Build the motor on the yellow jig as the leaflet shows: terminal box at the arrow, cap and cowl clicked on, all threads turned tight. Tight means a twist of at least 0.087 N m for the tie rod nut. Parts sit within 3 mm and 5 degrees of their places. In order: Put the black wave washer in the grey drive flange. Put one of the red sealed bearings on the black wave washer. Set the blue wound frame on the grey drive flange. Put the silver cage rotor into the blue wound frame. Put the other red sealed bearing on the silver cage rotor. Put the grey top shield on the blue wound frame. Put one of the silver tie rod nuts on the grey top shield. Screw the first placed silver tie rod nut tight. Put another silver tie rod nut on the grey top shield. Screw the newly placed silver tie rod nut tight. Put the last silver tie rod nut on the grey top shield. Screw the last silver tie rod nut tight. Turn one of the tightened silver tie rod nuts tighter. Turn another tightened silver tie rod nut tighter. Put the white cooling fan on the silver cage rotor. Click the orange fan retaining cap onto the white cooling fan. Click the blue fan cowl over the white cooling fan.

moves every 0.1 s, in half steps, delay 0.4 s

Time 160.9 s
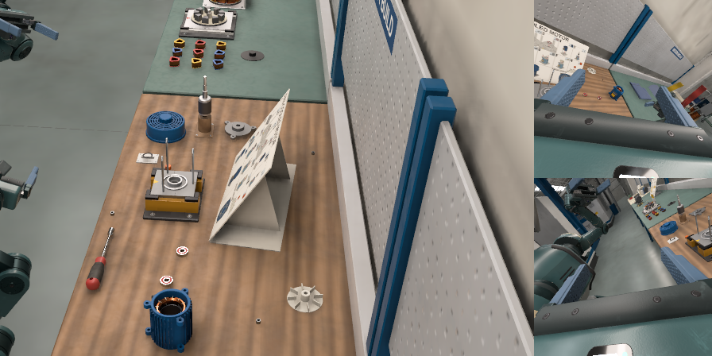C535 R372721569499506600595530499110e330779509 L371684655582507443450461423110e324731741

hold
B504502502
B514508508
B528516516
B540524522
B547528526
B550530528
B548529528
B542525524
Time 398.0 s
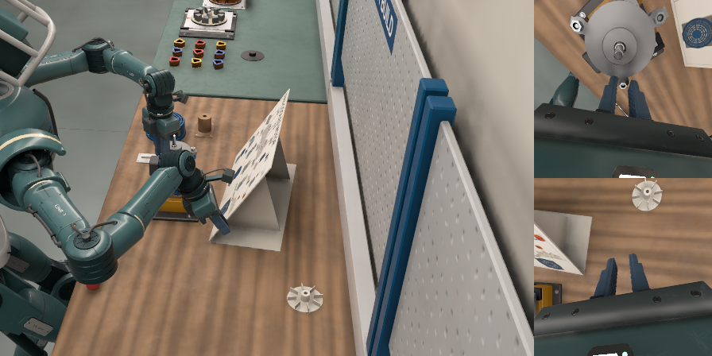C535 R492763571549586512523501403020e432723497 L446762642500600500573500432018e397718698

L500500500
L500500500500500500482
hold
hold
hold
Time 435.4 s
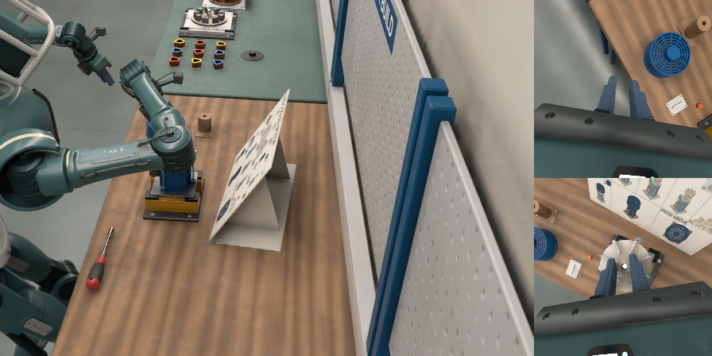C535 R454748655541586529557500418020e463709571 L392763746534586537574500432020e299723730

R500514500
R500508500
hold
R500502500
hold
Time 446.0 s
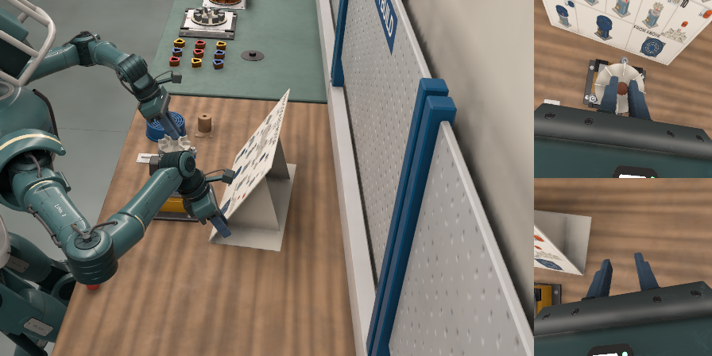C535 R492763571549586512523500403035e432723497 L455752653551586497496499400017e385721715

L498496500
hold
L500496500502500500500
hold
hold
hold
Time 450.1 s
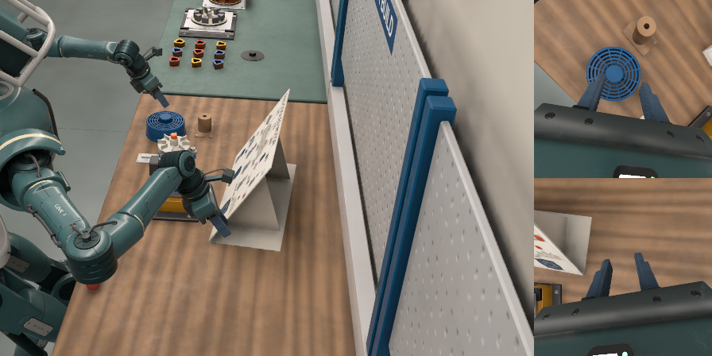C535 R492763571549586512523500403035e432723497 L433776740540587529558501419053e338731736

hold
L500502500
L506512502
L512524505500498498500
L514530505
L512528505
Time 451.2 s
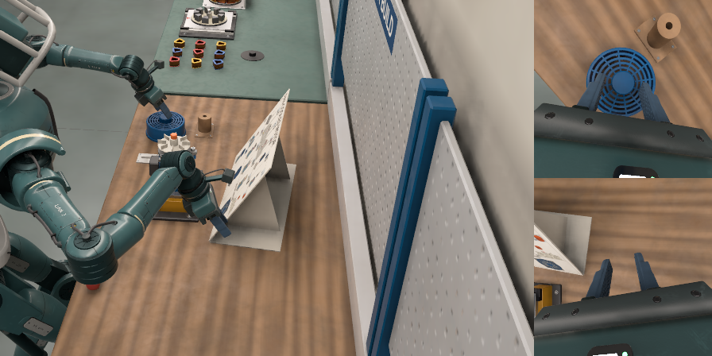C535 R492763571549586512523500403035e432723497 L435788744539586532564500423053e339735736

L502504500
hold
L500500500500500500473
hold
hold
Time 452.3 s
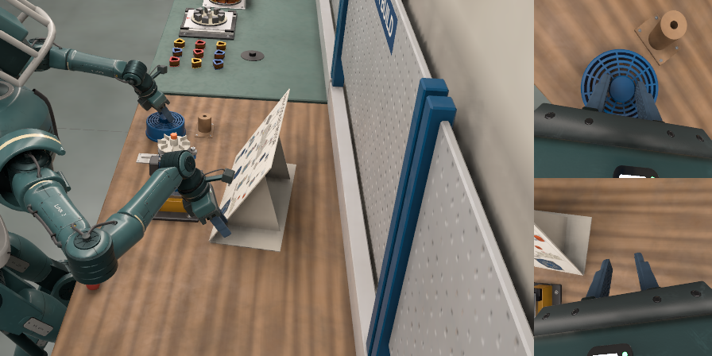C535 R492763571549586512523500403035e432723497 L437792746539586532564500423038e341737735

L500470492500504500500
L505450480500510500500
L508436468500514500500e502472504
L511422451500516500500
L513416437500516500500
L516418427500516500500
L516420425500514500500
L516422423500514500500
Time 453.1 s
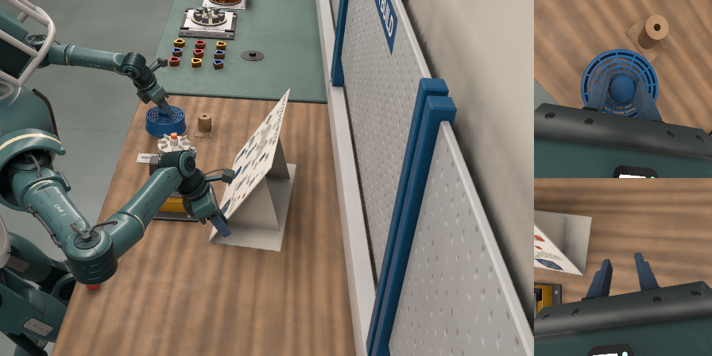C535 R492763571549586512523500403035e432723497 L438781740541586529558500418038e341732736

L516424421500514500500
L516426421500512500500
L518428419500512500500
L519428417500514500500e555460479
L519430415500514500500e553458477
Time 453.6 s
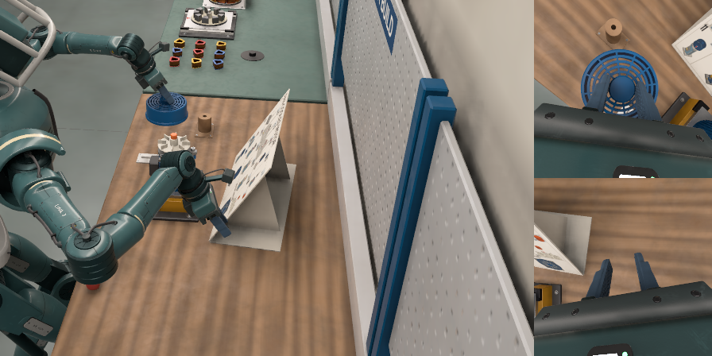C535 R492763571549586512523500403035e432723497 L442762723545586524547500412038e348727735

L517434413500514500500e551460475
L519442413500516500500
L516456421500518500500
L514472431500520500500
L509490450500518500500
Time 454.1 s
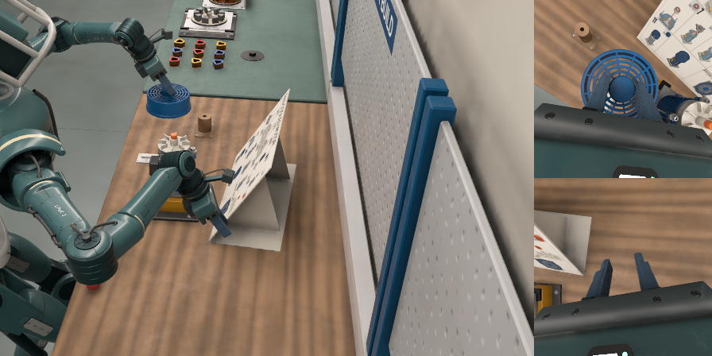C535 R492763571549586512523500403035e432723497 L446743701547586518536500407038e361718731

L508502470498514500500
L505504486
hold
hold
hold
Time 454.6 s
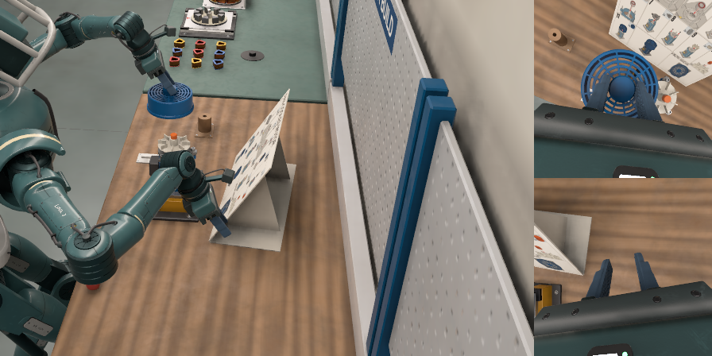C535 R492763571549586512523500403035e432723497 L450733682549586511521501402038e372712724

L503500482
L506502458
L512502431502502500500
L515502415
L517502411500502500500
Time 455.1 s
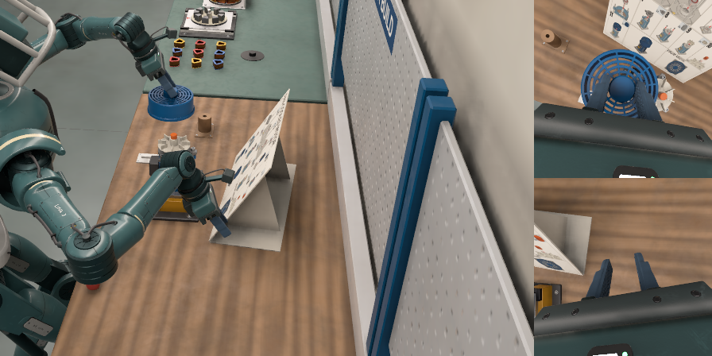C535 R492763571549586512523500403035e432723497 L451733679549587509518499402038e373712723

L515504417
L509512440
L506522464
L503534484
L500542494
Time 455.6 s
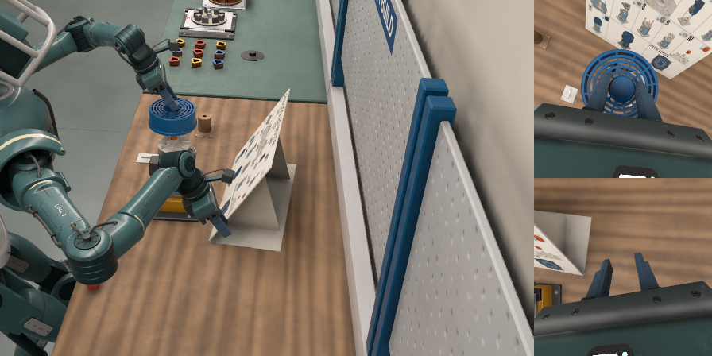C535 R492763571549586512523500403035e432723497 L454734661549587509517500401038e383710715

L500540500
L500534502
L498528500
L498522500
L500520500
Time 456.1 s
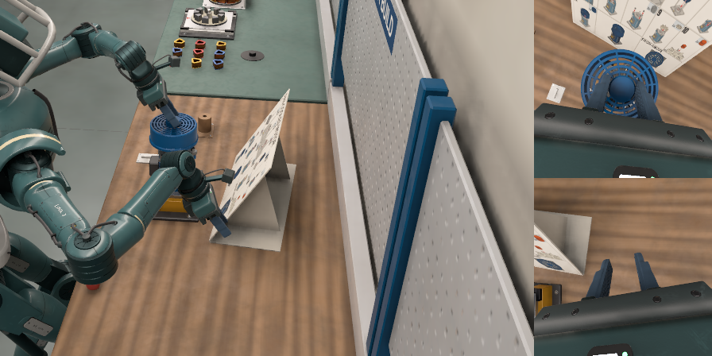C535 R492763571549586512523500403035e432723497 L455743654549586508517500401038e388713710

L500518500
L500510500
hold
hold
hold
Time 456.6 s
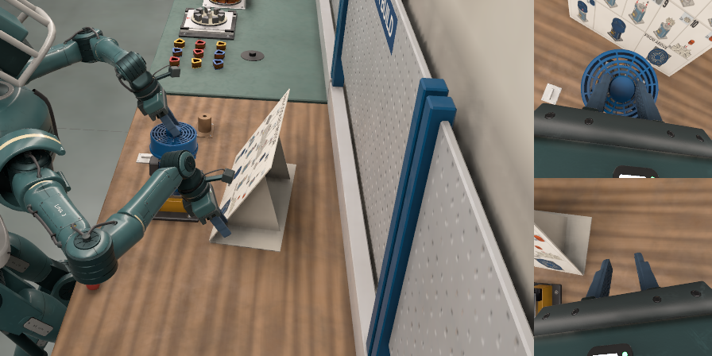C535 R492763571549586512523500403035e432723497 L455749654549587508517500401038e388716711

hold
hold
L500498502
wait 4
L500504500
L500508500
L500512500
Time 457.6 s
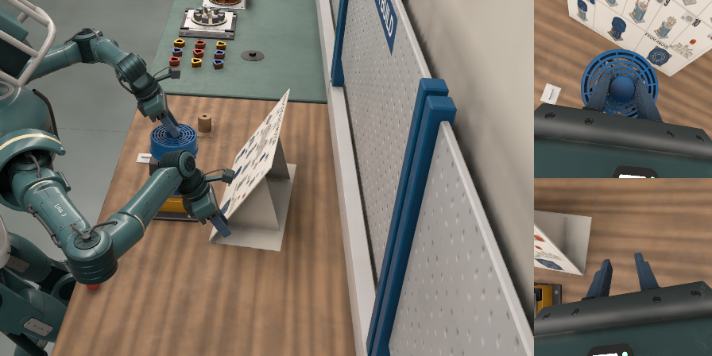C535 R492763571549586512523500403035e432723497 L455749654549587508517500401038e388717711

L500512502
L500514502
L500520502
L500524502
L500528502
L500532502
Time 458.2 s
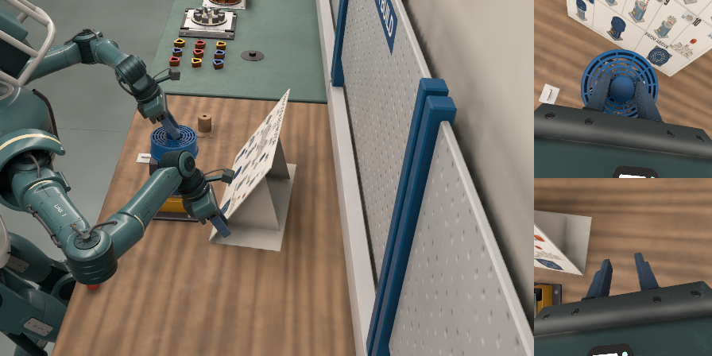C535 R492763571549586512523500403035e432723497 L455750654550586508517500401038e388717711

L500536502
L502502502500500500500
L500502502500500504500
hold
hold
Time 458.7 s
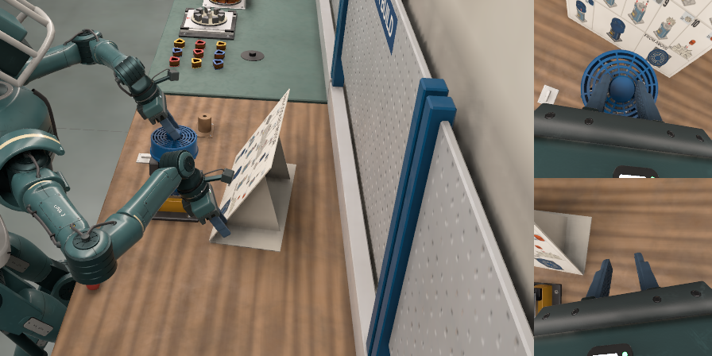C535 R492763571549586512523500403035e432723497 L455751654552585508517499401038e388718711

hold
hold
L498498502500500504500
L498496502500500506500
hold
hold
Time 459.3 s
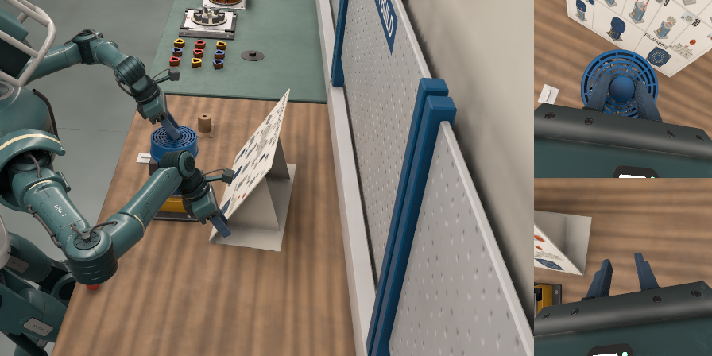C535 R492763571549586512523500403035e432723497 L455751654551586508517499401038e388718711

hold
hold
hold
L498498502500500502500
L498502502500500504516
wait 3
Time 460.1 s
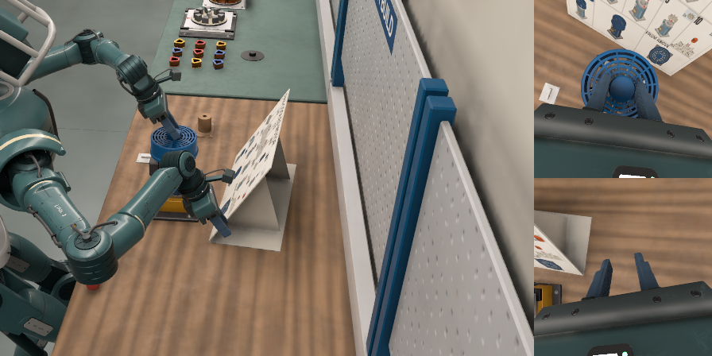C535 R492763571549586512523500403035e432723497 L455751654549587508517500401038e388717711

hold
hold
L500482500
L498466504
L491460514500492500500
L480468531500484500500
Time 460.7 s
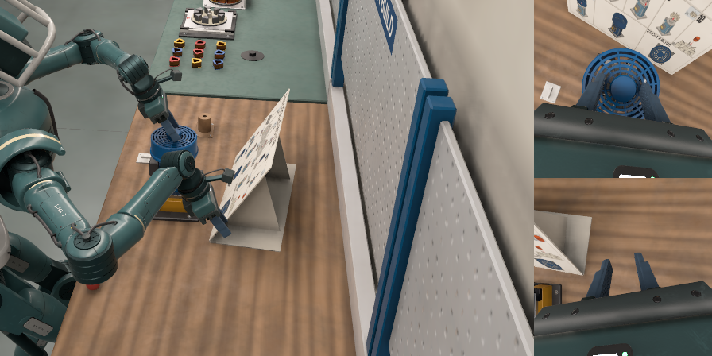C535 R492763571549586512523500403035e432723497 L455751654547588508517500401054e388717711

L463478554500480498500
L450490575500480498500
L439502589500480500500
L435510593500482502500
L435516595500484502500
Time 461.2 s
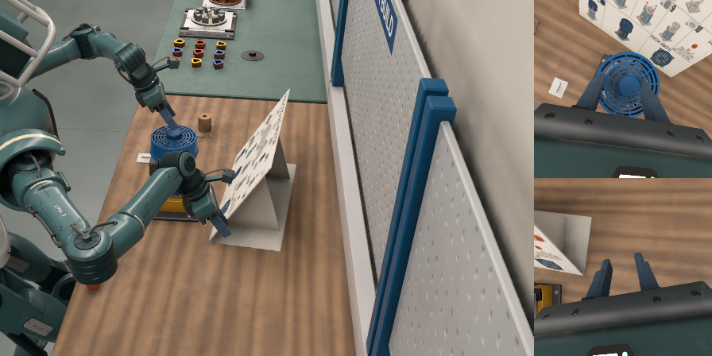C535 R492763571549586512523501403035e432723497 L451743660547588512526500403054e385713714

L435520595500484500500
L435522595502486500500
L435522595502486500500
L435524595500486502500
L435524593500488502500e385510524
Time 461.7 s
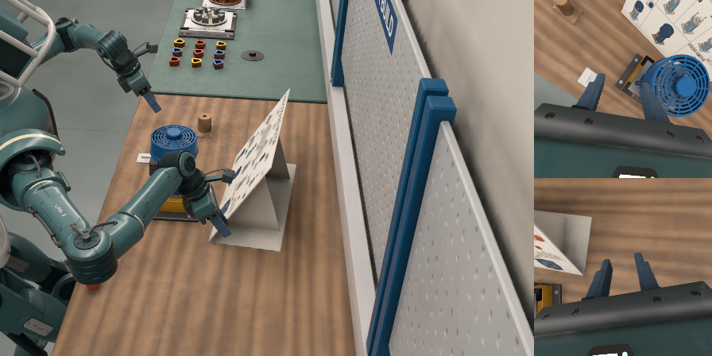C535 R492763571549586512523501403035e432723497 L436745682545588518539499408054e369716727

L437526593500488500500
L437526593500486500500
L435528593500486500500
L435528593500486500500
L435528593500484500500
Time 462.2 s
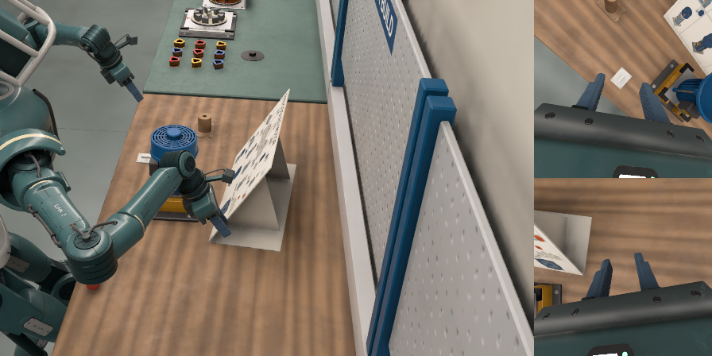C535 R492763571549586512523501403035e432723497 L419751707542588524550500413054e340721736

L437528593502482500500
L441528585502480500500
L448526573500478500500
L463518552500480500500
L478510531500486500500
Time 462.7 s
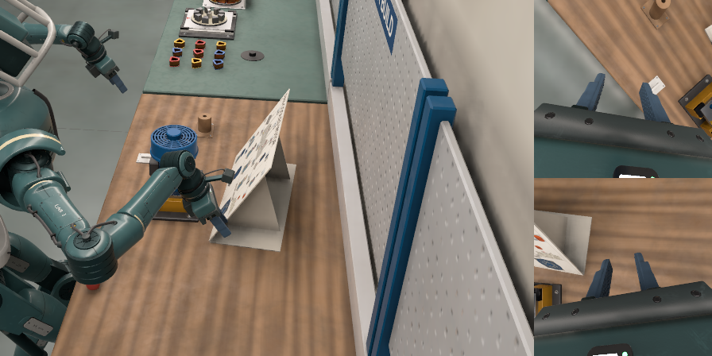C535 R492763571549586512523501403035e432723497 L402758731539587529561499421054e311724735

L491504512500492500500
L498500504
hold
hold
hold
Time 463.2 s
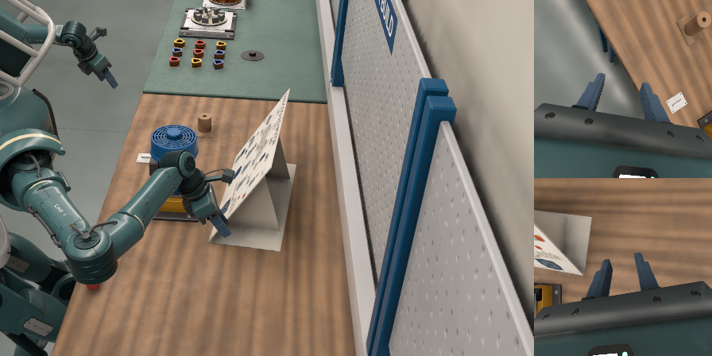C535 R492763571549586512523500403035e432723497 L392763746534587535573499432054e299723730

hold
hold
hold
hold
hold
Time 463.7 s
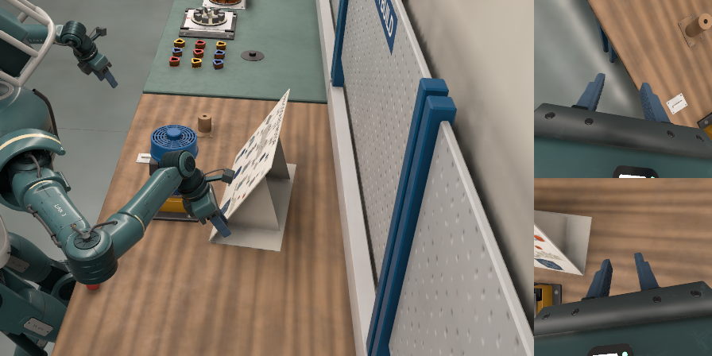C535 R492763571549586512523500403035e432723497 L392763746534587536573499432054e299723730

hold
hold
hold
hold
hold
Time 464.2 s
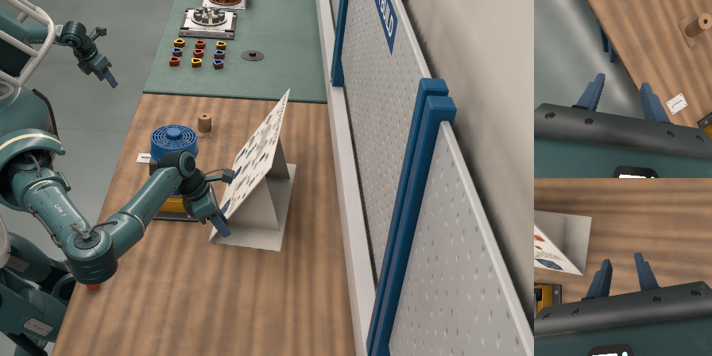C535 R492763571549586512523500403035e432723497 L392763746534587536573499432054e299723730

done
